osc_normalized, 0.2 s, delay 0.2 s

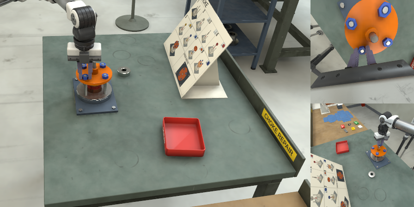R 631 -150 122, 0 0 -100, 95 -31 0, 21. Base. Camera 327 -1217 896, 38 68 -62, 90 -42 10

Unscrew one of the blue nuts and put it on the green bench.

[0.000, 0.000, 0.002, 0.000, 0.004, 0.697, 0.99, 0.000, 0.000, 0.000]
